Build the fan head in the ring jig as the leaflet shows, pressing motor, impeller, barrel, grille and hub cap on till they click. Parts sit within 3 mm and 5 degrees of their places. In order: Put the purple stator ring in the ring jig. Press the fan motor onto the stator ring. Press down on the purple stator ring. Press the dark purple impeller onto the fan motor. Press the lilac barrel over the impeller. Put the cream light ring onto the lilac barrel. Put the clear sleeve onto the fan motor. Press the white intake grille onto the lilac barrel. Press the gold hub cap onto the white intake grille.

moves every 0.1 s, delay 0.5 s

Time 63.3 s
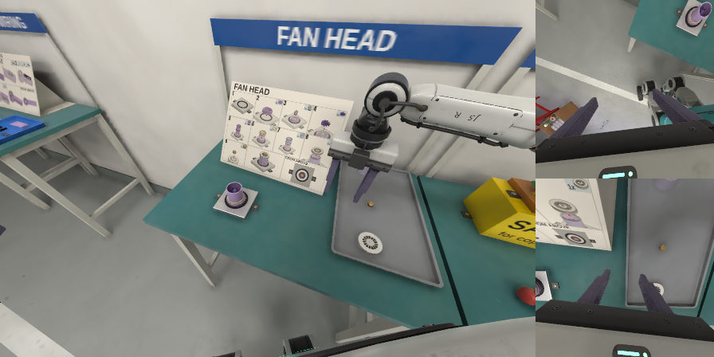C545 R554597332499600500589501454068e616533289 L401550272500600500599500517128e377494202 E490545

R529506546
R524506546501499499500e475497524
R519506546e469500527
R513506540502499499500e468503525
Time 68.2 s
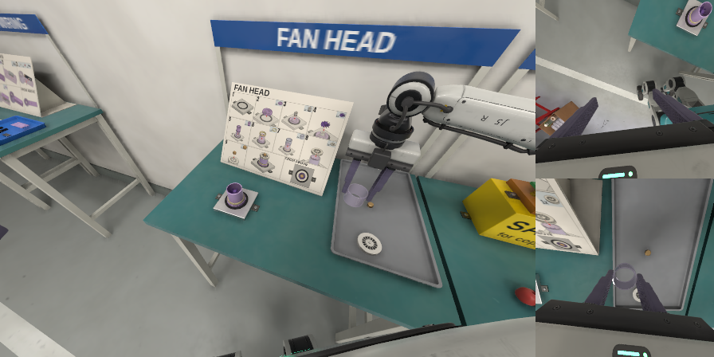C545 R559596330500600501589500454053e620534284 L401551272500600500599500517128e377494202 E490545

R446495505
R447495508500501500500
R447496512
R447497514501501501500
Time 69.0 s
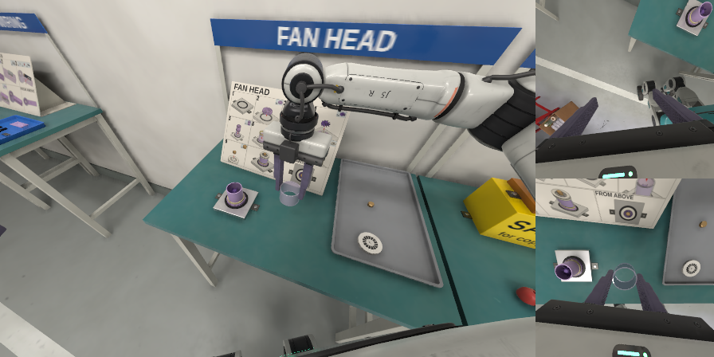C545 R511590328501600499588498452053e585527308 L401550272500600500599501517128e377494202 E490545

R465507516
R479510511
R491508506
R498504503
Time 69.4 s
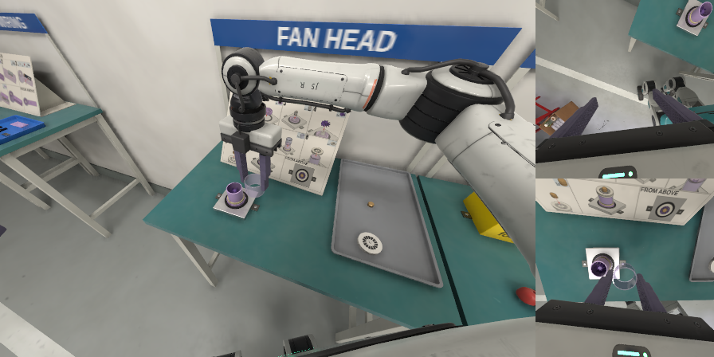C545 R487589335501600499587498451053e561526312 L401550272499600500599501517128e377494202 E490545

hold
hold
hold
hold
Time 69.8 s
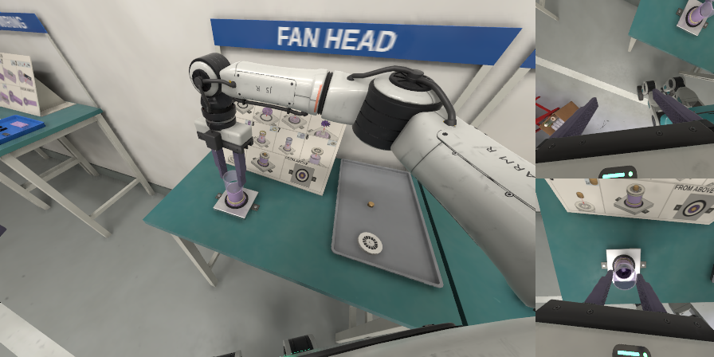C545 R474593341501600499587499450053e543528311 L401550272500600500599500517128e377494202 E490545

hold
hold
R501500500
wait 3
R499501499
R499502499
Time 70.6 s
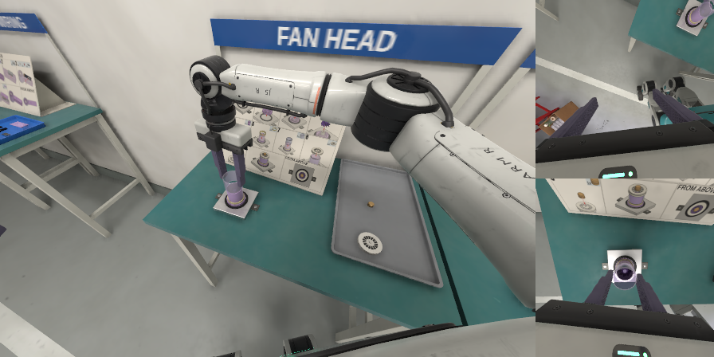C545 R474593341500600500587500451053e542529311 L401550272500600500599500517128e377494202 E490545

R500505500
R500506500
R500504500
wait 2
R500506500
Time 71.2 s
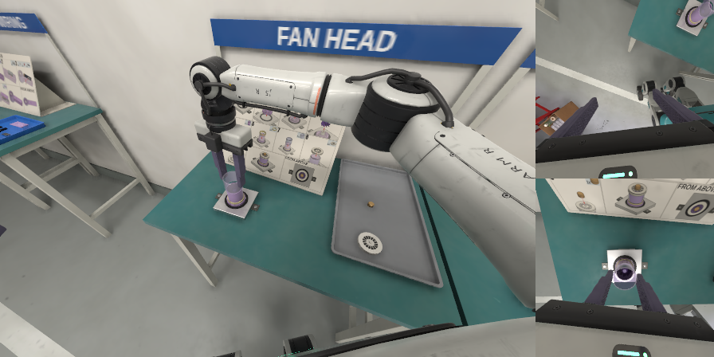C545 R474593341500600500587500450053e543529311 L401550272500600500599500517128e377494202 E490545

R500513500
R500516500
R500516500
R501515500
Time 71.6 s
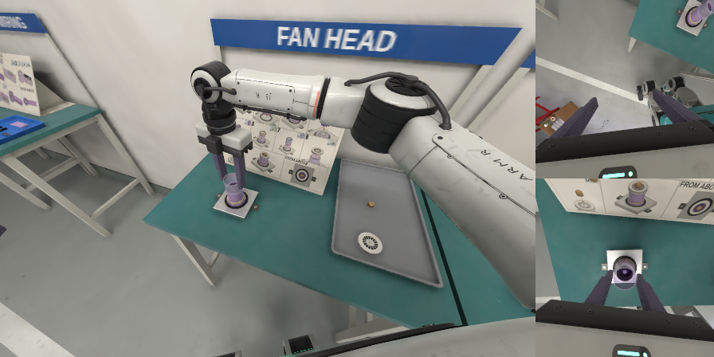C545 R474595341500600500587500451053e543530311 L401550272500600500599500517128e377494202 E490545

R500512500
R500506500
hold
hold
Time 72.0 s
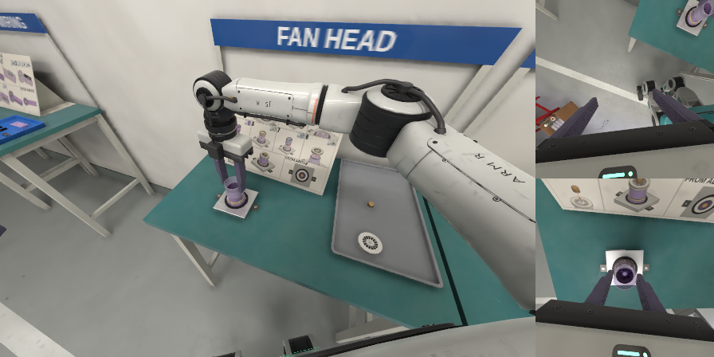C545 R474600341500600500587500451053e543532311 L401550272500600500599500517128e377494202 E490545

R500501500500501500514
hold
hold
hold
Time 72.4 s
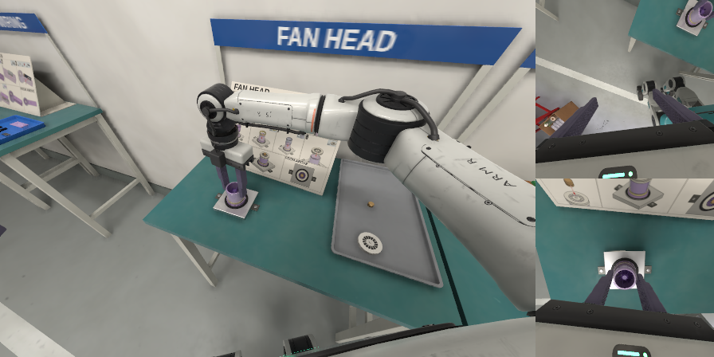C545 R474605341500600500587500451053e543534311 L401550272500600500599500517128e377494202 E490545

hold
hold
hold
hold
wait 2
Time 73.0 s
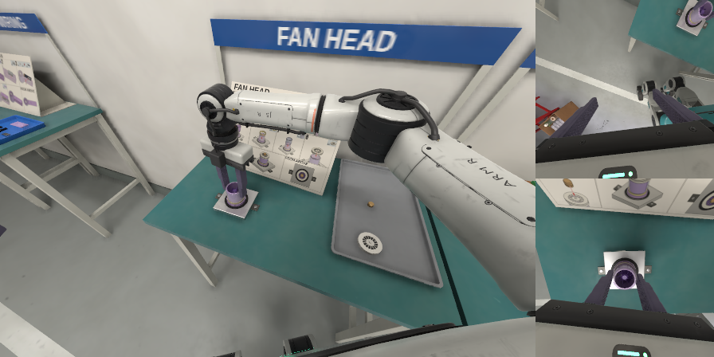C545 R474605341500600500586500450053e543534311 L401550272500600500599500517128e377494202 E490545

R500488500
R501477500
R503477499
R507484497
R521492492
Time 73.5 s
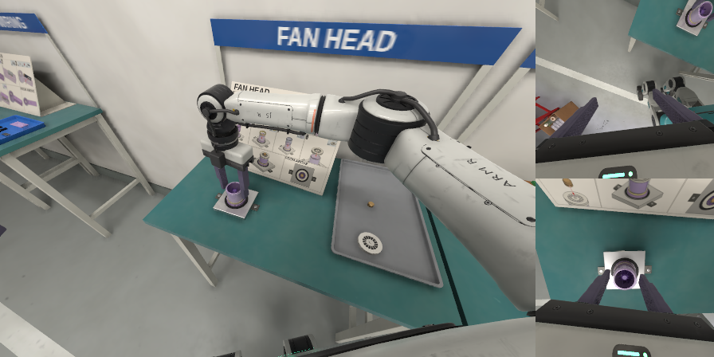C545 R474605341500600500586500450067e543535311 L401550272500600500599500517128e377494202 E490545

R536498486500500500503
R545502482
R549504481499500500504
R551506480
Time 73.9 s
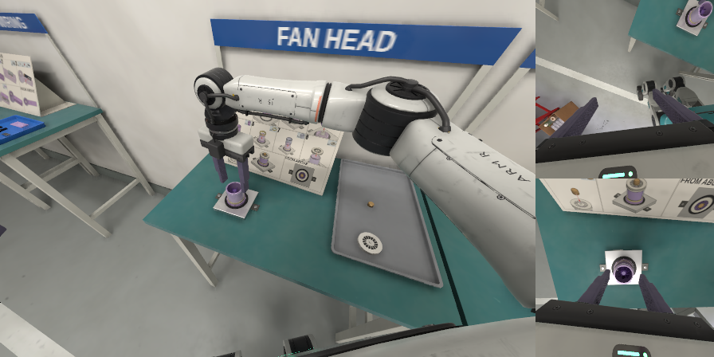C545 R475597341500600500586500450067e544531311 L401550272500600500599500517128e377494202 E490545

R551507480
R551508480
R551508480499500499503
R551508480e548501479
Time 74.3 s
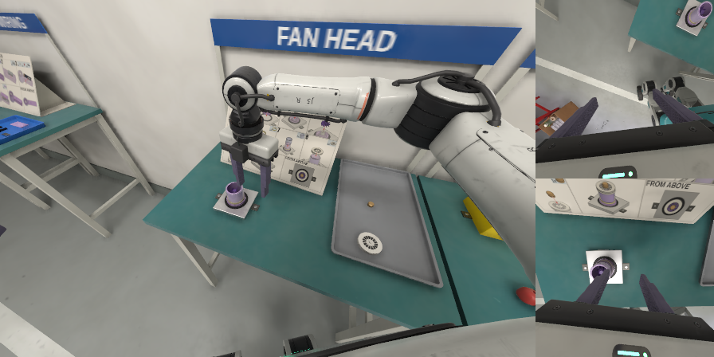C545 R491596334500600501587501450071e561529313 L401550272500600500599500517128e377494202 E490545

R551509480
R550509480
R551510480
R551510480
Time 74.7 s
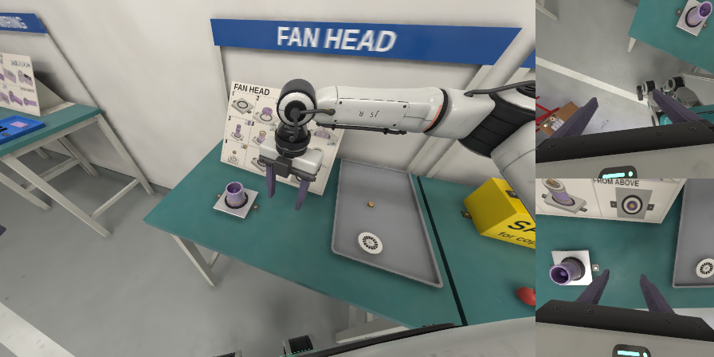C545 R514599325499600501586501450074e585531309 L401550272500600500599500517128e377494202 E490545

R550510480
R549512481
R546513482
R537512486
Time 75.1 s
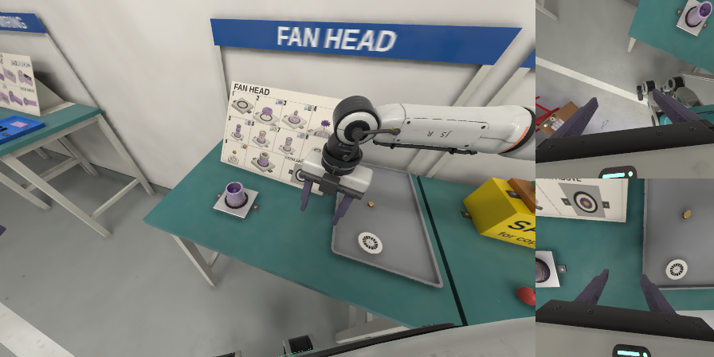C545 R536603317499600501586501450074e606533297 L401550272500600500599500517128e377494202 E490545

R525511490
R513507495
hold
hold
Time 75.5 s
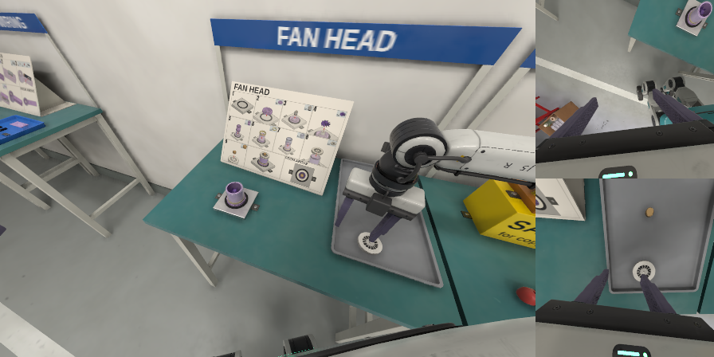C545 R558608308499600501587501450074e625536278 L401550272500600500599500517128e377494202 E490545

hold
hold
R500505500
R500511500
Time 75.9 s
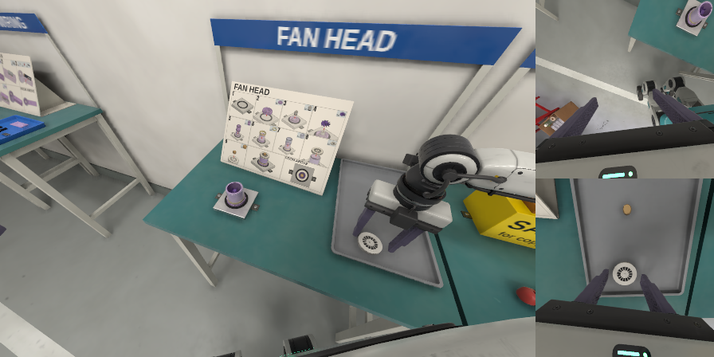C545 R568611304500600500586500450074e631538264 L401550272500600500599500517128e377494202 E490545

R500512500
R500510500
R500506500
R500502500
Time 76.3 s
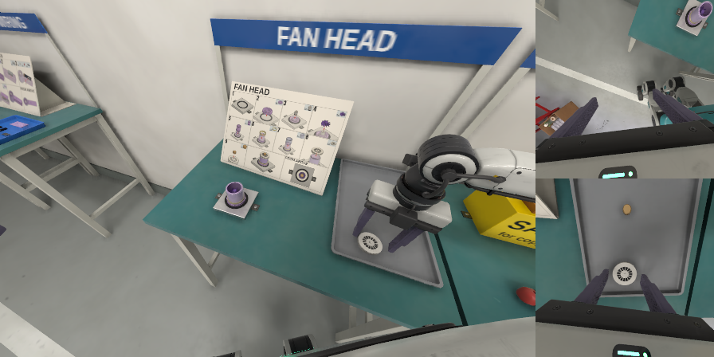C545 R568612304500600500586500450074e631538265 L401550272500600500599500517128e377494202 E490545

hold
R500500500500500500473
hold
hold
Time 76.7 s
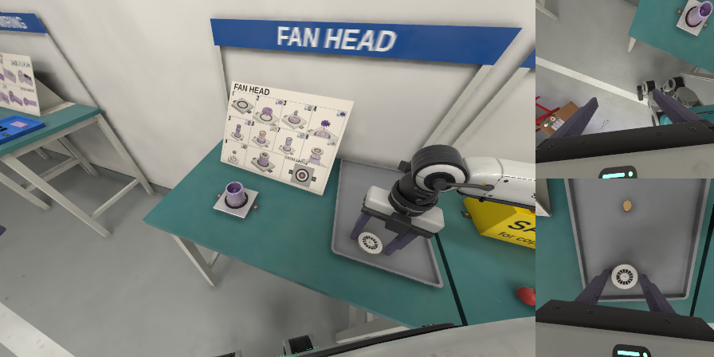C545 R568616304500600500586500450074e631539265 L401550272500600500599500517128e377494202 E490545

hold
hold
hold
hold
hold
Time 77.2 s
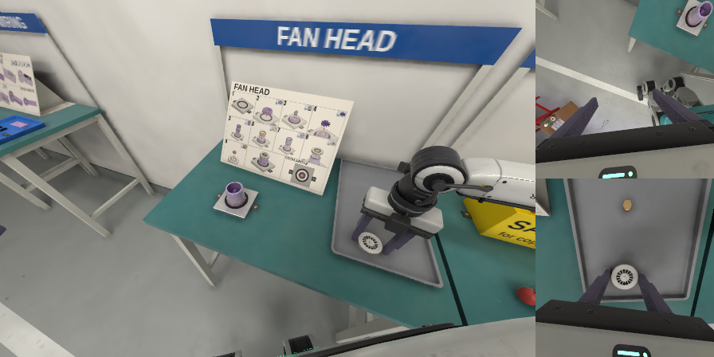C545 R568617304500600500586500450059e631539265 L401550272500600500599500517128e377494202 E490545

R495490502
R487481505
R473479511e486493531
R460481516e474491544
R453484518e468491548
R450487519e463493546
R450488519e459494542
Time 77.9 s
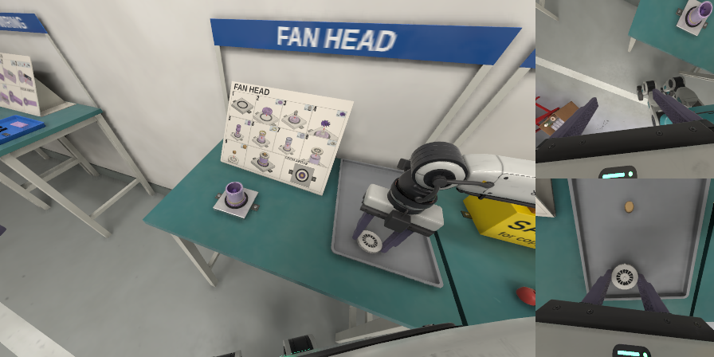C545 R566614305500600500586500450059e631538266 L401550272500600500599500517128e377494202 E490545

R450489519e456492537
R449491520
R449491520
R449492520
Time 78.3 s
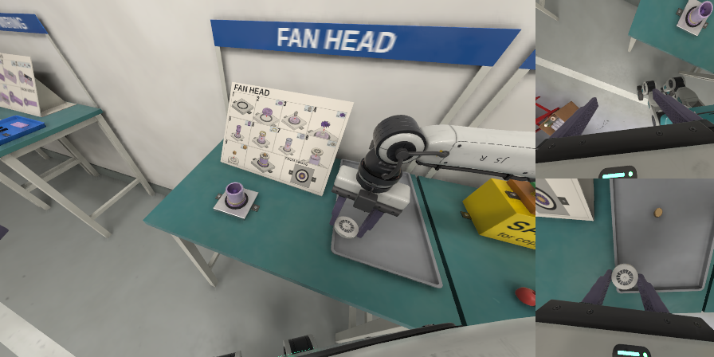C545 R548606312501600500586499450059e620535284 L401551272500600500599500517128e377494202 E490545

R450493520
R450494520
R450495520
R450496520
